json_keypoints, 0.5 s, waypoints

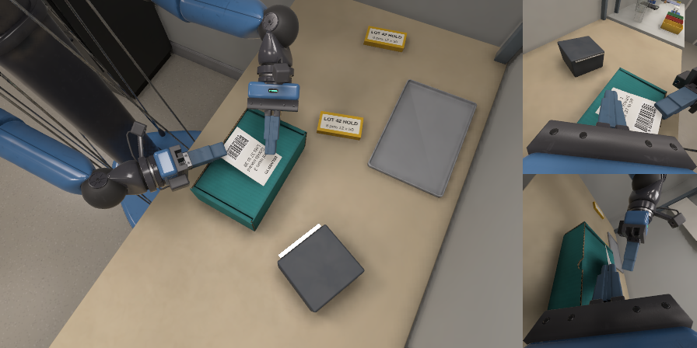R 462 -23 114, 57 80 -20, 34 -1 94, 0. L 555 26 127, 34 -78 -53, -92 -40 0, 0. Base. Camera 712 -209 679, -24 30 -92, 87 50 -7
{"right": {"points": [393.7, -118.9, 137.9, 458.1, -22.8, 104.6, 465.0, -22.9, 123.4]}, "left": {"points": [514.2, 119.8, 190.2, 545.6, 22.4, 126.8, 564.0, 30.4, 126.7]}, "base": [0.0, 0.0, 0.000]}

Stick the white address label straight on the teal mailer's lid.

{"right": {"points": [391.0, -119.6, 121.5, 455.5, -23.5, 88.2, 462.3, -23.6, 106.9]}, "left": {"points": [513.5, 98.5, 160.4, 545.1, 1.2, 97.0, 563.4, 9.2, 96.9]}, "base": [0.2, -0.1, 0.000]}
